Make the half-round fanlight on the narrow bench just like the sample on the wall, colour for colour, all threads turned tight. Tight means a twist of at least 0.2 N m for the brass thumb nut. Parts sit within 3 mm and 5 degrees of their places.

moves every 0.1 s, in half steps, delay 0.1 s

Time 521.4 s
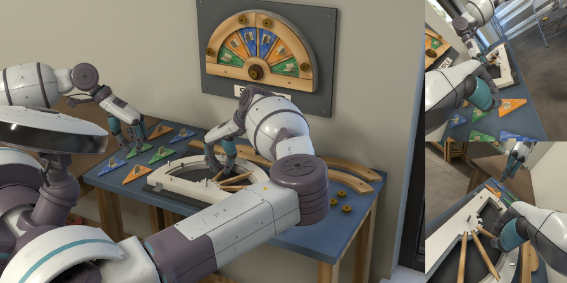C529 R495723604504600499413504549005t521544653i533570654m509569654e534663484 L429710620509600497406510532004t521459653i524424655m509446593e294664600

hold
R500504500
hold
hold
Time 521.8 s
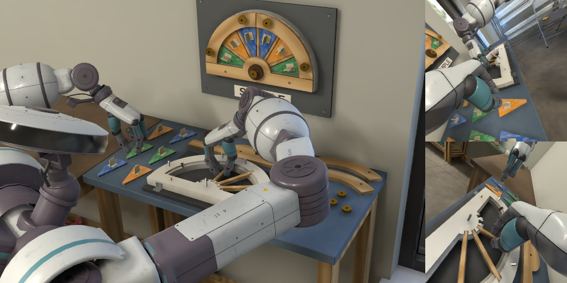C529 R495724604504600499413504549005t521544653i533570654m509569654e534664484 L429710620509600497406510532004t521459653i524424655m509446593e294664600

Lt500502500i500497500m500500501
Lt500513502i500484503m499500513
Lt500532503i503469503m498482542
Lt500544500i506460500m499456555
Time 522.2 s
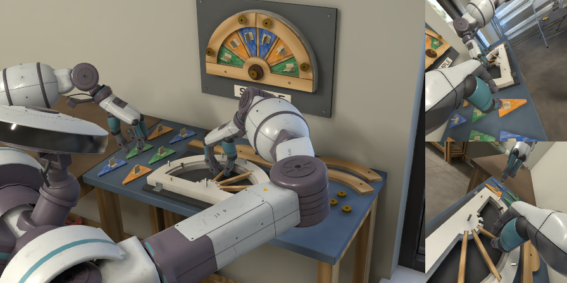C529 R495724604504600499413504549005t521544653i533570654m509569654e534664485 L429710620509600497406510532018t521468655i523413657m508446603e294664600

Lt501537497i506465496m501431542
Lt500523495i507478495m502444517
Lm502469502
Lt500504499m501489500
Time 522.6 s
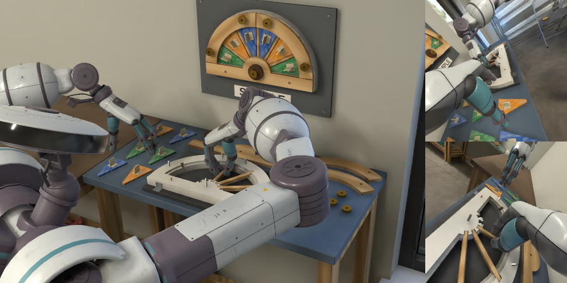C529 R495724604504600499413504549005t521544653i533570654m509569654e534664485 L429710620509600497406510532111t522510653i530375655m508381655e294664600

Lm500496500
Li501496499
Rt500510497i500496499m500495498
Rt500504499i500498500m500498499
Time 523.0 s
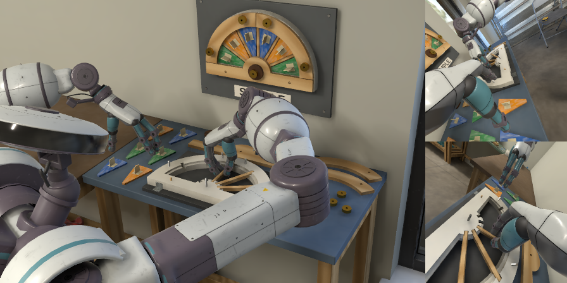C529 R495724604504600499413504549005t521544653i533570654m509569654e534664485 L429710620509600497406510532119t522514652i533372654m509370655e294664600

Rt500499500i499500500m499500500
Ri499501500m500501500
hold
Rt500499500i500501500m500501500
Rt500498500i500502500m500502500
Rt500496500i500504500m500505500
hold
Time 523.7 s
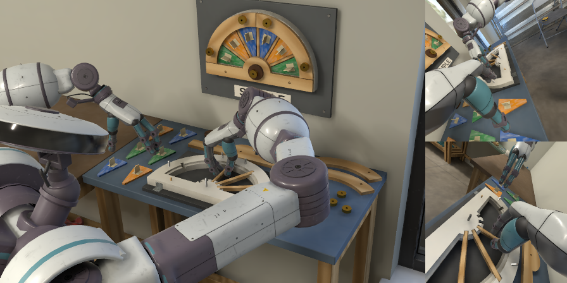C529 R495724604504600499413504549010t521541654i533572655m509571655e534664484 L429710620509600497406510532119t522514652i534370654m509370655e294664600

Rt501499500i501502500
Rt501502500 Li500503501m500501500
R504486498500502500500t501501500i500501500m500501500 L508494497t500496501i500506501m500504500
R508464495i500501500e503478492 L519486489t500493502i500509501m500508500
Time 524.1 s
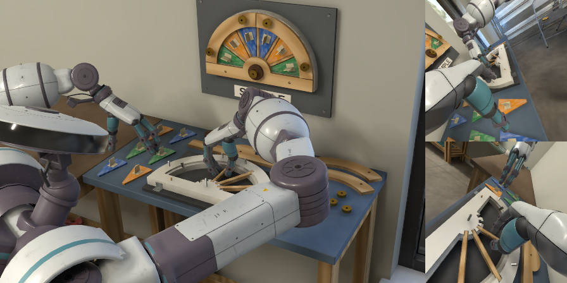C529 R495724604504600499413504549016t521540654i534575655m509576655e534664484 L429709620509600497406510532119t522513652i534372654m509370655e294664600

R530450472500506500500e516470467 L532482480500502500500t500491501i500510500m500510500
R558450446500510502500e533472432 L540484475502504502500t500490501i500510500m500510500
R584456424500514502500e543474409 L552490468502504502500t499490500i500510500m500510500
R594456417500516502500e541476399 L565494463500504502500t499490500i500510500m500510500
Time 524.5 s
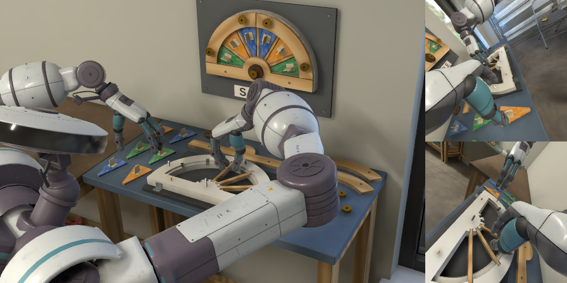C529 R501715599504600499415504552016t522540654i534576655m509576655e538659478 L434707616509600497406510534100t522503654i534385655m509381655e298668604

R595458413500516502500e540482397 L571500459500506502500t500491500i500510500m500511500
R592458414500516502500e533484398 L575504457502506502500t500491500i500510500m500511500e579550548
R592462414500516502500e527486400 L577508456502506502500t500492500i500510500m501511500
R596452415500516502500e521482405 L579500456502506500500t500492500i500510500m500510500
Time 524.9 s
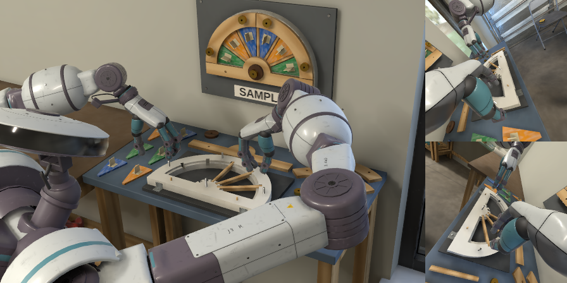C529 R522706579502600499422502563017t522539654i534576655m509576655e546656456 L450706607507600497408507537071t521490654i534399655m509397655e312677613

R595460411498516502500e517490409 L578506452500506502500t500492500i500511500m500510500
R595460413498518502500e515490411 L578504454500506502500t500492500i500511500m500511500
R594456417500518500500e508486416 L579502456502506502500t500491500i500511500m500511500
R592462414500516500500 L576508453502506502500t500490500i500510500m500511500
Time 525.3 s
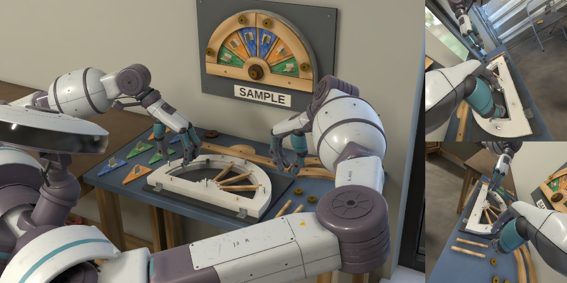C529 R542697561501600499431501572017t522539654i534576655m509576655e549652437 L466707597505600497409506542048t521480654i534413655m509410655e331684620

R595458413500516500500e502488424 L578504454502506500500t500489500m500511500
R597460413500516502500e497484426 L578504454500506500500t500489499i500507499m500506499
R595458413500518502500e497486434 L578504454500506500500t500489499m500506499
R594458415500518500500e496492440 L578504454502504502500t500495500m500503500
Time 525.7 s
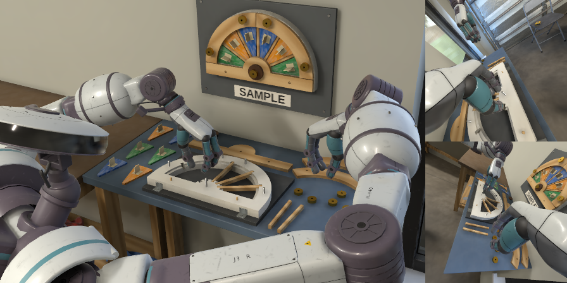C529 R561689543500600500439500579017t522539654i534576655m509576655e550651420 L482708588504600497411505546023t521467653i534423655m509422654e351691625

R588462418498516500500e496492452 L577504456502504502500t500496500i500501500
R582466426498514500500e495490462 L578504454502506500500t500499500
R569476437498512500500e496496470 L577506456502506500500t501491497i499504499m500504498
R556480450500510500500e496496474 L577504456502506500500t500498500i500500501m500501500
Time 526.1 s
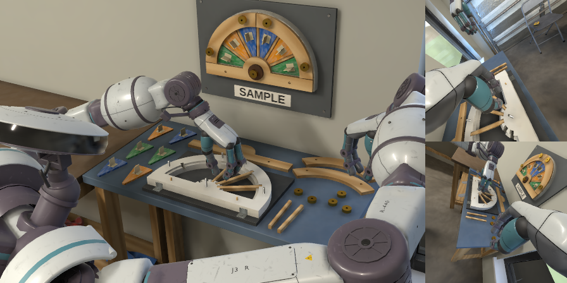C529 R579681527500600500449500586017t522539654i534576655m509576655e549649409 L498709578502600499413503549016t522461653i534425654m509425654e372694626

R537498467 L578506454500506502500t500496499i500501499m500502499
R517512483 L578504454500506500500t501491498i500504499m500504499
R504516496498502498500 L578506454502506500500t500501501i500499500m500498501
L575504455502506500500m500497501
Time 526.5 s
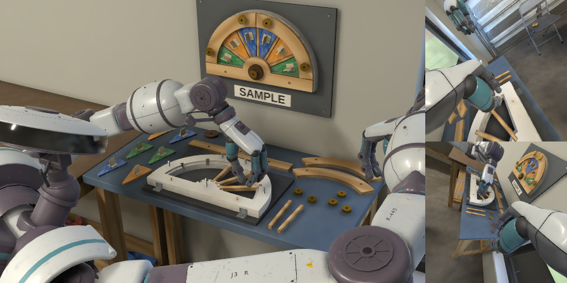C529 R585681521499600500452500588017t522539654i534576655m509576655e548650405 L514710569501600499415501553004t522453651i533429654m509429653e392695624

L573504455502506500500
L571506457502504500500
L567510459502504500500e572496475
L563510462502504500500e566494475
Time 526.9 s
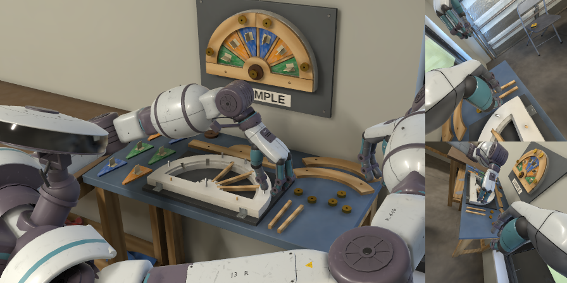C529 R585681521500600499452501588017t522539654i534576655m509576655e548650405 L529711559499600500417499556013t522459653i533426654m509425654e410696618

L550516470500504500500
L536522479
L523528488
L517526491502502498500
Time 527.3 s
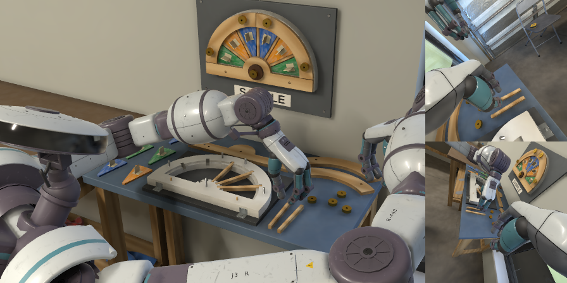C529 R585681521500600499452501588017t522539654i534576655m509576655e548650405 L538715554499600500418499558013t522459653i533426654m509425654e421696614

L510522495
L504520496500500500500
L500512500
R500500500 L500506500
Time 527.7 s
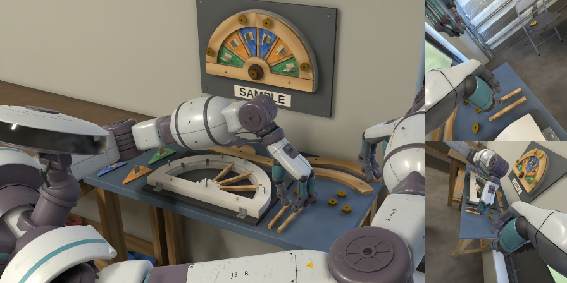C529 R585681521500600499452501588017t522539654i534576655m509576655e548650405 L540719553499600501419499558013t522459653i533426654m509425654e423699612

hold
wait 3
L500504502
L498510502502502498500
L498514502
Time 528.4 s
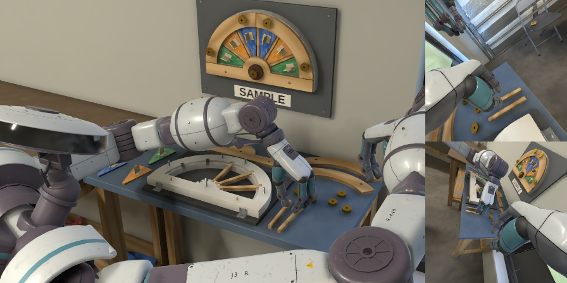C529 R585681521500600499452501588017t522539654i534576655m509576655e548650404 L540720553499600501419499558013t522459653i533426654m509425654e423699612

L500512500
L500512502
L500512500
L500512500
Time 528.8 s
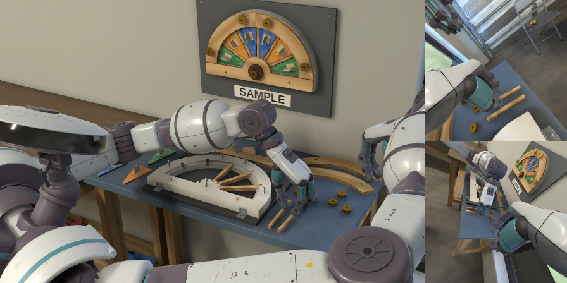C529 R585681521500600499452501588017t522539654i534576655m509576655e548650404 L540723553500600502419499559013t522459653i533426654m509425654e422701612

L500512500
L500512500
L500510500
L500506500
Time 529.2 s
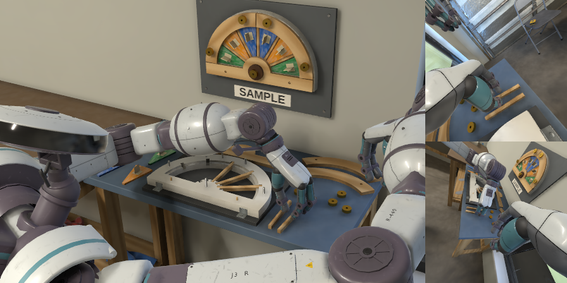C529 R585681521500600499452501588017t522539654i534576655m509576655e548650404 L540725553500600502419499559013t522459653i533426654m509425654e421702612

L500506500
L500506500
L500508500
L500508500
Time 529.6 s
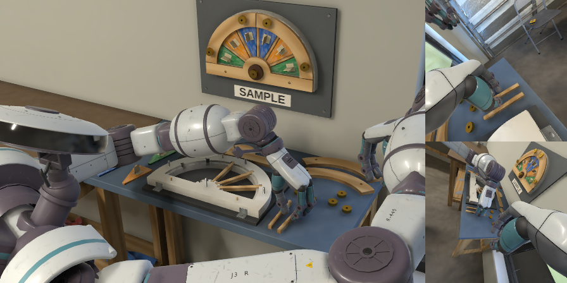C529 R585681521500600499452501588017t522539654i534576655m509576655e548650404 L540727553500600502419499559013t522459653i533426654m509425654e421703612

L500508500
L500506500
L500506500e498496502
L500508500
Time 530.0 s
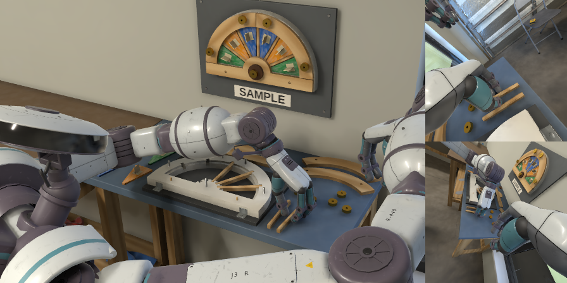C529 R585681521500600499452501588017t522539654i534576655m509576655e548650404 L540728553500600501419499559013t522459653i533426654m509425654e421704612

L500500500
hold
hold
hold
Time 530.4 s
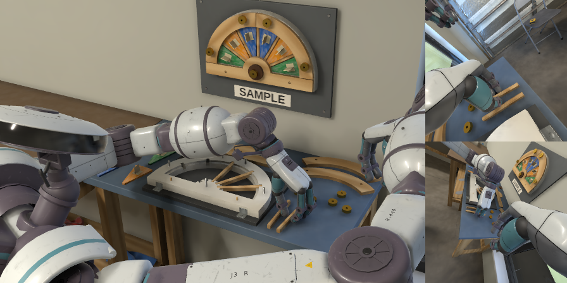C529 R585681521500600499452501588017t522539654i534576655m509576655e548650404 L540728553500600502419499559013t522459653i533426654m509425654e421703612

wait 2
L504502500
L508504501498498498500t500497500i500501500m500501500
L508504501t499494500i500504500m500505500
hold
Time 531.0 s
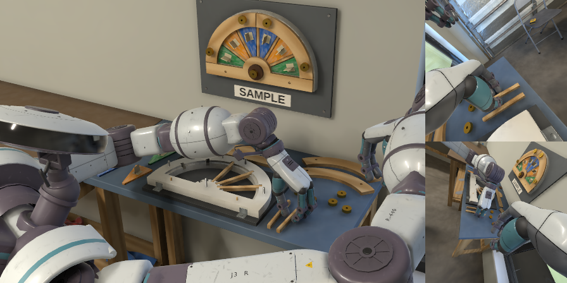C529 R585681521500600499452501588017t522539654i534576655m509576655e548650405 L541728553500600501419499558013t522459654i533426654m509425654e421703612

Lt499493499i500505500m500505500
Lt500497499i500501500m500501500
Lt500493498i500501499m500502499
Lt501489497i499503499m500503498
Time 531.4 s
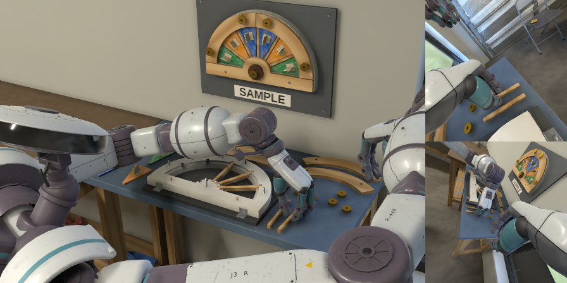C529 R585681521500600499452501588017t522539654i534576655m509576655e548650404 L541728553500600501419500558007t522456654i534429655m509429655e421703612

Lt501488497i499504499m500504498
hold
Li499505498m499505498
hold
Lt501489496
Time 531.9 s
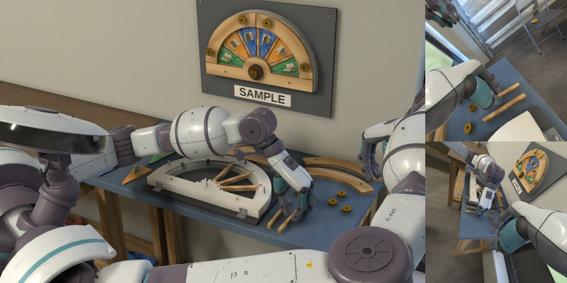C529 R585681521500600499452501588017t522539654i534576655m509576655e548650404 L541728553500600501419500558005t522455654i533429655m509429654e421703612

hold
hold
L500500500
L500492500
L500472500
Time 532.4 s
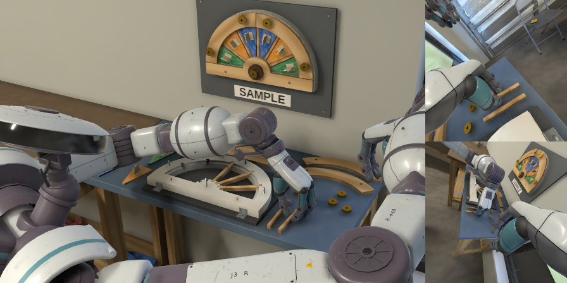C529 R585681521500600499452501588017t522539654i534576655m509576655e548650404 L541728553500600501419500558005t522455653i533429654m509429654e421703612

L496450502
L483428515500496500500
L468418530500490500500
L448430554500484500500
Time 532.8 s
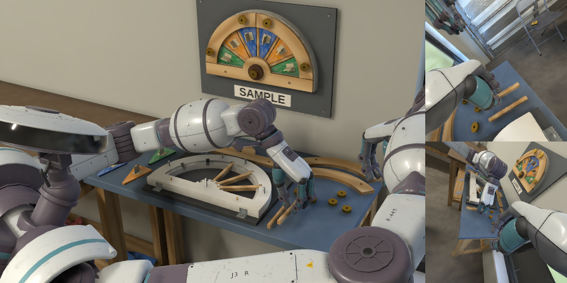C529 R586681521500600499452501588017t522539654i534576655m509576655e548650404 L540720554501600501418500557005t522455653i533429654m509429654e421699613

L431456571500480500500
L420482580498476502500e401488539
L418494582498476502500e395490534
L416500582500476500500e392494528
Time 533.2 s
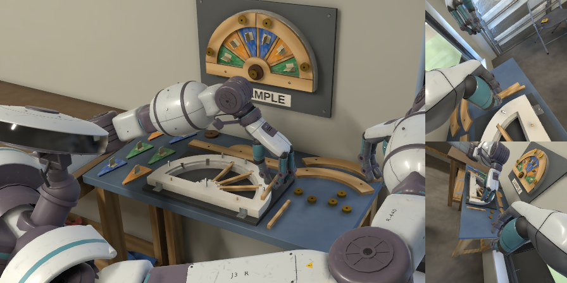C529 R585681521500600499452501588017t522539654i534576655m509576655e548650404 L527709567501600501411500546005t522455653i533429654m509429654e407695620

L416500580500476500500e392496522
L416502582500476502500e390492518
L418500582500476502500e391488514
L418500582500476500500
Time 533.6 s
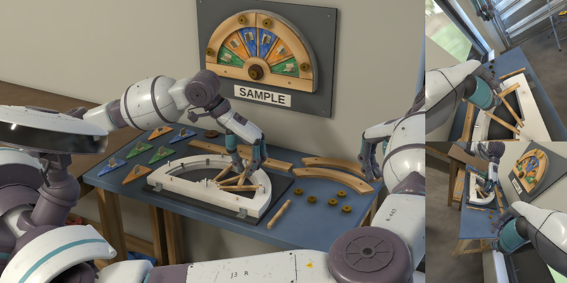C529 R585681521500600499452501588017t522539654i534576655m509576655e548650404 L510709584501600500404501530005t522455653i533429654m509429654e384694625

L418502580500476500500
L420506576500476500500
L429516571500478502500
L446526554500484502500
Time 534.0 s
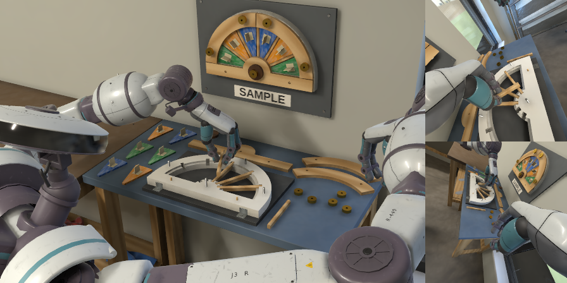C529 R585681521500600499452501588017t522539654i534576655m509576655e548650404 L493710601501600500401501513005t522455653i533429654m509429654e361692626

L465538536500490502500e444496494
L483538517
L496528506500498500500
L500514500
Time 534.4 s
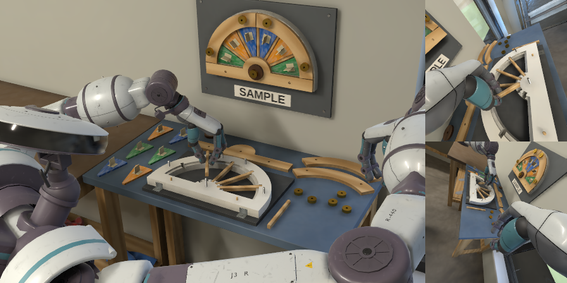C529 R585682521500600499452501588017t522539654i534576655m509576655e548650405 L485716609501600500400501504005t522455653i533429654m509429654e350691625

L500506500
hold
hold
hold
L498500500502502496500t500490498
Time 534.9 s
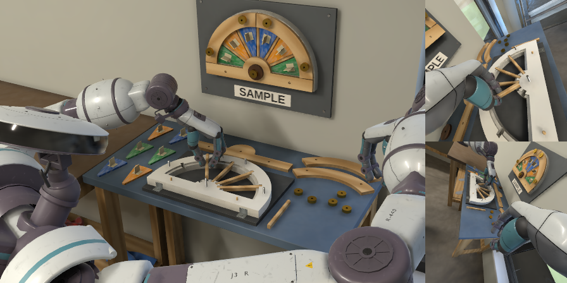C529 R585681521500600499452501588017t522539654i534576655m509576655e548650405 L485718609501600500400501504005t522455653i533429654m509429654e349691624

L496502502504502494500
L496504502
hold
L500506500
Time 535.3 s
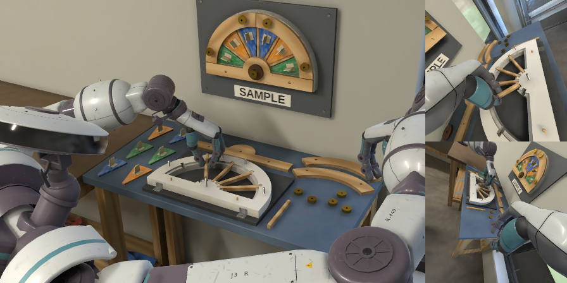C529 R585681521500600499452501588017t522539654i534576655m509576655e548650405 L484718610503600502400503505005t521455654i533429654m509429654e347691624

L500506500
L500506498
hold
L500504498498500500500
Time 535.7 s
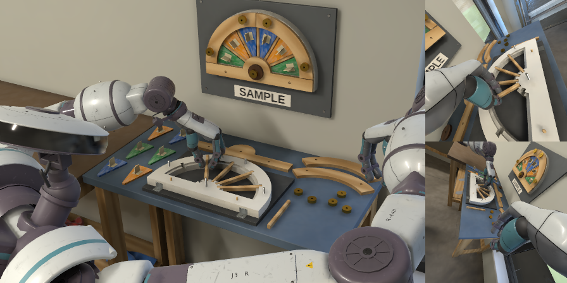C529 R585681521500600499452501588017t522539654i534576655m509576655e548650405 L485720609503600502400503505005t521455654i533429654m509429654e347692624

L500506502496500500500
L500504502496500500500
L500502502
hold
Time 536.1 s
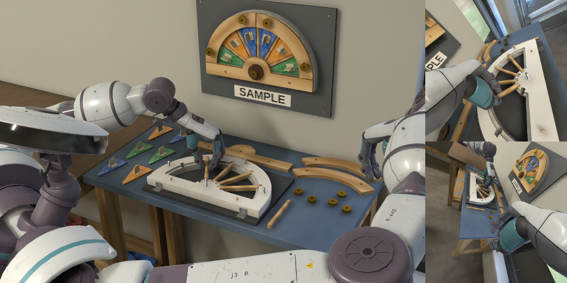C529 R585681521500600499452501588017t522539654i534576655m509576655e548650405 L485720609503600500400503505005t521455654i533429654m509429654e346692624

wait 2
L500502500
L500506500
L500510500
L500512500
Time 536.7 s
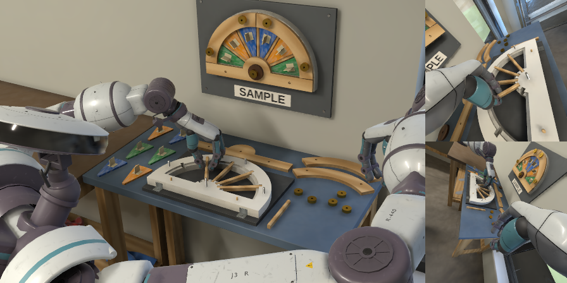C529 R585681521500600499452501588017t522539654i534576655m509576655e548650405 L484721609504600500400503505005t521455654i533429654m509429654e346692624

L500510500
L500508500
hold
hold
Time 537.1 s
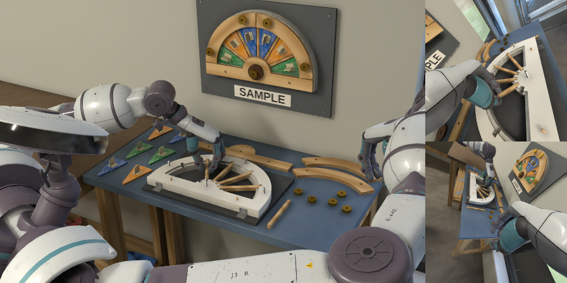C529 R585681521500600499452501588017t522539654i534576655m509576655e548650405 L485723609504600500400504505005t521455654i533429654m509429654e346693624

Ri500501500
Rt500494501i500508502m500497497
Rt499478503i497525504m498483482
Rt499461501i494538501m499476459
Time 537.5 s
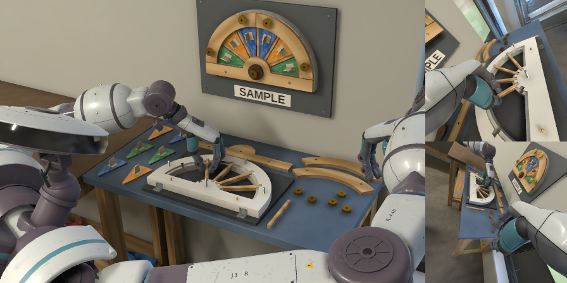C529 R585681521500600499452501588019t522538654i534579655m509575654e548650405 L484723609504600500400504505005t521455654i533429654m509429654e346693624

Rt500457497i491540496m501484450
Rt501469495i493527494m501496464
Ri494513496m501500484
Rm500501494
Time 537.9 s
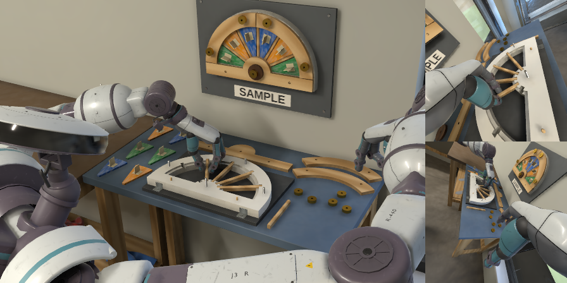C529 R585681521500600499452501588071t521496654i526622655m508552604e548650405 L484723609504600500400504505005t521455654i533429654m509429654e346693624

Rm500501496
Rt500499500
hold
hold
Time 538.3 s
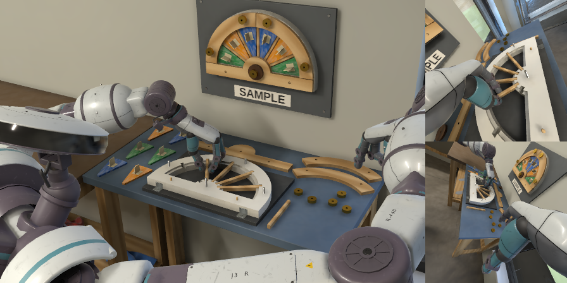C529 R585681521500600499452501588085t521486652i522629653m508554593e548650405 L484723609504600500400504505005t521455654i533429654m509429654e346693624

hold
Lt500495498i500502499m500502499
Lt500501500i500499500m500499500
hold
Li500499500m500499500
Lt500501500i500499500m500499500
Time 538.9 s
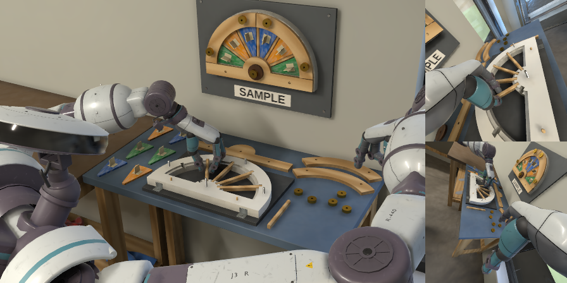C529 R585681521500600499452501588085t521486652i522629653m508554593e548650405 L485723609504600500400504505008t521456654i533428655m509428655e346693624

Lt500502500i500498500m500498500
Lt500506500i500495500m500495500
Lt500505499m500496500
Lt500502499i500498500m500498500
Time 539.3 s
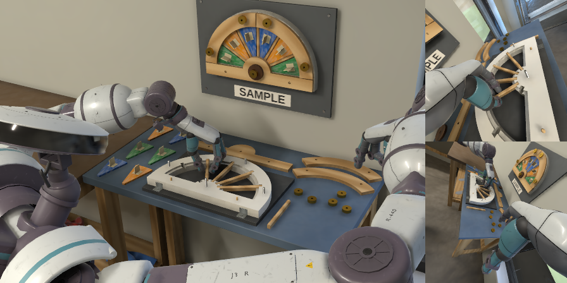C529 R585681521500600499452501588085t521486652i522629653m508554593e548650405 L484723609503600500400503505013t521459654i533425654m509425655e346693624

Rt500503501i500497501 Lt500499499i500501500m500501500
R494502506500498500500t500509502i500490502 L498488502
R483506515500496500500t500512501i500487501 L492468503t500499500
R472510524500494500500t500512501i500487501 L469456518
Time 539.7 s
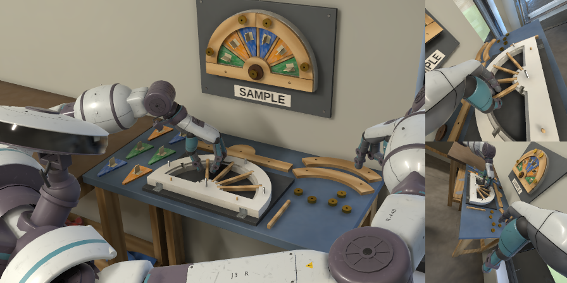C529 R585682521500600499452501588080t521490653i522625654m508554593e548650405 L484722610503600500400503505016t521461653i533424654m509424655e346693624

R468512530500492500500t500510500i500490500 L435460537500502502500
R459514535502490500500t500510500i500490500e503500518 L406466553500504502500
R451518543502490500500t500510500i500490500e503500520 L391472560500504502500
R447524544500490500500t500510500i500489500e504504526 L387472564500504502500
